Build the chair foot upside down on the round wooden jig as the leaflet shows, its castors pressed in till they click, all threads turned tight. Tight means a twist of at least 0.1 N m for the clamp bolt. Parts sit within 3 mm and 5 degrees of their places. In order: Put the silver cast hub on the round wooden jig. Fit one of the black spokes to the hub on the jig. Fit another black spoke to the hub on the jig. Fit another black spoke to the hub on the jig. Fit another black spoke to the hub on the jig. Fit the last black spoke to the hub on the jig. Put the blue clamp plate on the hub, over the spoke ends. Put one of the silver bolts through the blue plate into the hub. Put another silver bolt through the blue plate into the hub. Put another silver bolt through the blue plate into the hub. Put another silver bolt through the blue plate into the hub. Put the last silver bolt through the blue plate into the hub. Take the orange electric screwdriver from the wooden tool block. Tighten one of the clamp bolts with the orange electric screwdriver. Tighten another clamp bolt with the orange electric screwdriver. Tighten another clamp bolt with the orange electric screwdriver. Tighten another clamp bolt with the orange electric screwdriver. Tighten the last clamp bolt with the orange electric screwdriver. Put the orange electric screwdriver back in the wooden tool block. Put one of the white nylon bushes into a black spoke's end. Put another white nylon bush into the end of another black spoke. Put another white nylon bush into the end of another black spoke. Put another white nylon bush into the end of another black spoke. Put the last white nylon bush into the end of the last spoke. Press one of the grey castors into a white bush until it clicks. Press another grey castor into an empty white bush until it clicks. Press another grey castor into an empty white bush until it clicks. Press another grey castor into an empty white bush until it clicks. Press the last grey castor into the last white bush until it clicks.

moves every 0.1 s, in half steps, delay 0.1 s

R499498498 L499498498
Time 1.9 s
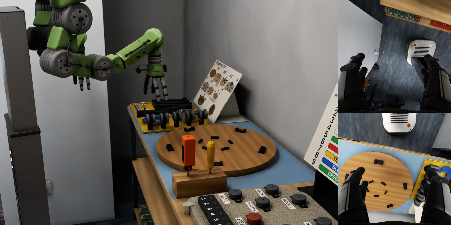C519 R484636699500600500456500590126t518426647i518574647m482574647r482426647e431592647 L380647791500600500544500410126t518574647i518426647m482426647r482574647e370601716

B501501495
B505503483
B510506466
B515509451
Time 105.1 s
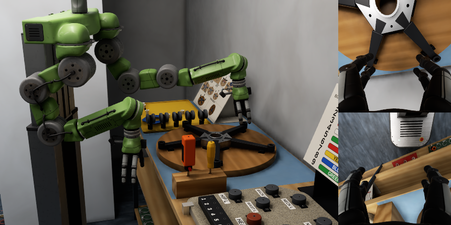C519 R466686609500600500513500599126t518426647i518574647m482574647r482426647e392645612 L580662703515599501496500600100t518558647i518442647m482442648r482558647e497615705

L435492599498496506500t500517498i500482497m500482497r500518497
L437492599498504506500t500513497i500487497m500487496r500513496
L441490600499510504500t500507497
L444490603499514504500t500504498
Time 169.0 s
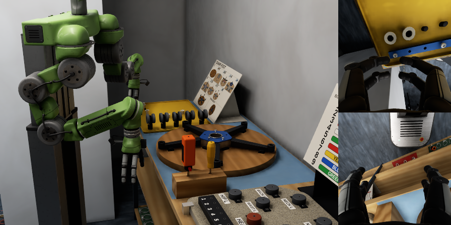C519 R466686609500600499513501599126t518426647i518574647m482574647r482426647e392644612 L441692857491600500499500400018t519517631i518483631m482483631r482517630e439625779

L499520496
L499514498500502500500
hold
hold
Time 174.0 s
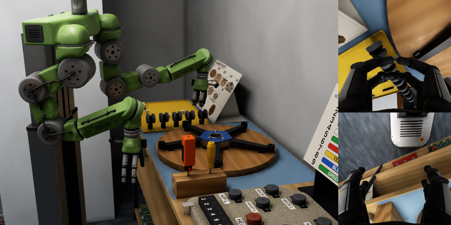C519 R466686609500600499513501599126t518426647i518574647m482574647r482426647e392644612 L537668759491600503475500403004t518511631i518491631m482494630r482506630e472620728

L555502384499506498500i498509495e529498460
L553504384498506499500i498509495e531500461
L549506383498506499500i498509495
L545508382499506498500i498509495
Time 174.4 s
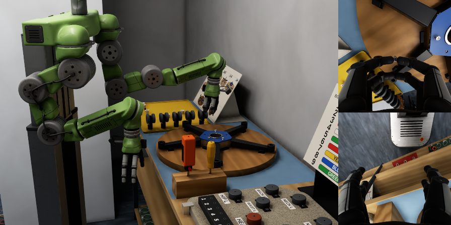C519 R466686609500600499513501599126t518426647i518574647m482574647r482426647e392644612 L549669733491600503470500405004t518511631i518491631m482494630r482506630e479619719

L541510383499506498500i498508495
L538510388498506499500i498508495e534506457
Re502504501 L530512402498506499500i498509495e531514461
L521516419499506498500i498509495
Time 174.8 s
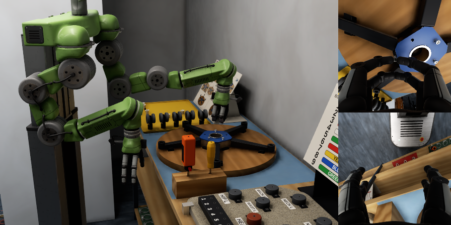C519 R466686609500600499513501599126t518426647i518574647m482574647r482426647e392645612 L558672706491600503465500406004t518511631i518491631m482494630r482506630e487619707

L514522446499504498500i497508495
L506526470i497508495
L501516488i497508495
L499506498i497508495
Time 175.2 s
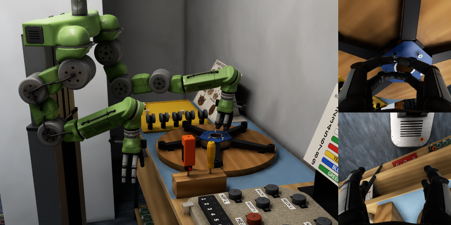C519 R466686609500600500513500599126t518426647i518574647m482574647r482426647e392645612 L560677698491600503463500407004t518511631i518491631m482494630r482506630e489620704

Li497508495
Li497508495
Li497508495
Li497508495
L498498501t501494496i497508495
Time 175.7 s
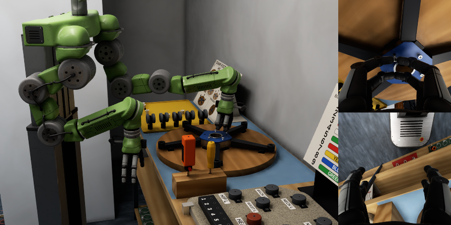C519 R466686609500600500513500599126t518426647i518574647m482574647r482426647e392645612 L560677698492600503463499407004t518511631i518491631m482494630r482506630e489621704

L495498503i497508495
Lt500494496i497508495
Li497508496
Li497508496
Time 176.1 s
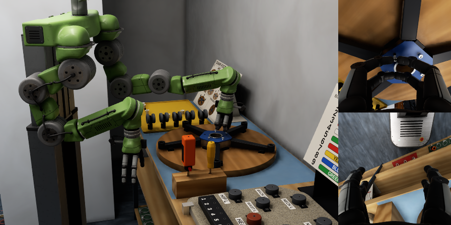C519 R466686609500600500513500599126t518426647i518574647m482574647r482426647e392645612 L560677698492600503463499407004t519511631i518491631m482494630r482506630e488621704

Li497508496
L500500500499500498500i497508495
L502502501495500495500i497509495
L502504501495500495500i497509495
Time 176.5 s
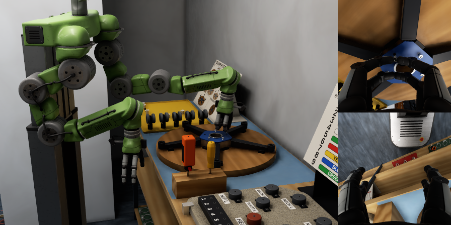C519 R466686609500600500513500599126t518426647i518574647m482574647r482426647e392645612 L560677698493600502463499407004t518511631i518490632m482494630r482506630e488622704

L500504500i497509495
L498506499i497509495
L498508499i497509495
L498508501i497509495
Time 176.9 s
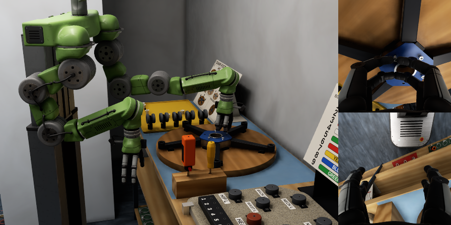C519 R466686609500600500513500599126t518426647i518574647m482574647r482426647e392645612 L560679698494600500463498407004t518511631i518490632m482494630r482506630e487623704

L498506501i497509495
L498504501i497509495
L498502501i497509495
Li496509495
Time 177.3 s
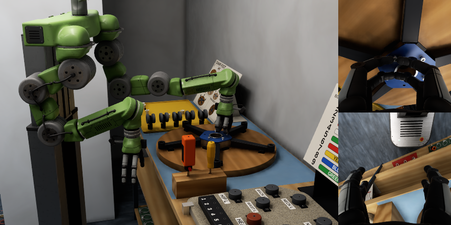C519 R466686609500600500513500599126t518426647i518574647m482574647r482426647e392645612 L560680698494600500463498407004t518511631i518490632m482494630r482506630e487624705

Li496509495
Li496509495
Lt500497498i498505497m500503498r500497498
Lt500501500i500501500m500501500r500499500
L498496499i500499500m500499500r500501500
Lt500502500i500498500m500498500r500502500
L498490499t500503500i500497500m500498500r500502500
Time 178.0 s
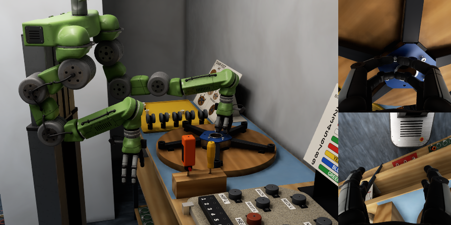C519 R466686609500600500513500599126t518426647i518574647m482574647r482426647e392645612 L560680699494600500463498407005t518511631i518490632m482493630r482507630e487624705

L498478499t500506500i500494500m500493500r500507500
L498474499i500494499m500491500r500508500
Lt500502499r500507500
hold
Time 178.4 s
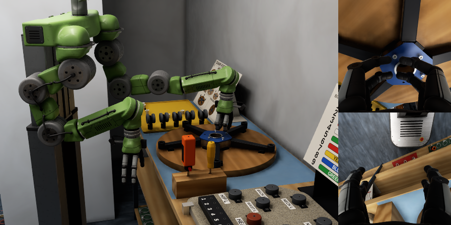C519 R466686609500600500513500599126t518426647i518574647m482574647r482426647e392645612 L560677698495600500463498407016t518517631i518485631m482487630r482513630e487622705

Lm500498501
hold
R498496499e500496500 L498494501e502500501
R498488499e500488500 L498486501e502492501
R498476501e502476501 L498474499e502478501
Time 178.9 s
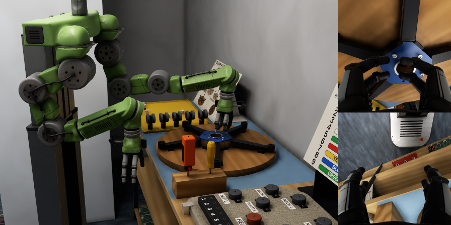C519 R466686609500600500513500599126t518426647i518574647m482574647r482426647e392644612 L560676699494600500463498407018t518517630i518483631m482483631r482517630e487622705

R498464501e502466501 L498464499e502466501
R498452499e504460501 L498452499e502456501
R498448499e504458501 L498448499e502452501
R498452499e502456501 L498452499e502454501
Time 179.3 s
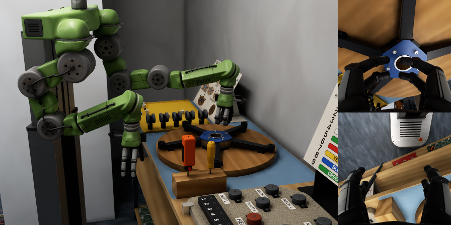C519 R466678609500600500513500599126t518426647i518574647m482574647r482426647e392638612 L560669698494600500463498407018t518517630i518483631m482483631r482517630e487615705

R498456499e502456501 L498456501e502456501
R498460499e502458501 L498458501e502458501
R498458499e502458501 L498458499e502458501
R498458501e502458501 L498456499e502458501
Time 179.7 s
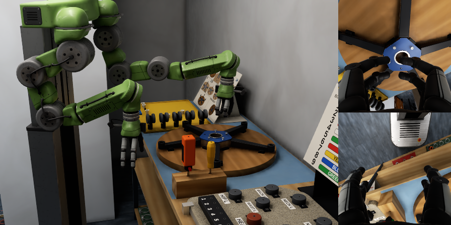C519 R466668609500600500513500599126t518426647i518574647m482574647r482426647e393628612 L560659699494600500463498407018t518517630i518483631m482483631r482517630e487605705

R498458501e502458501 L498456499e502458501
R498458499e502458501 L496458501e502460501
R498456499e502458501 L496456501e502458501
R498456499e502458501 L498456499e502456501
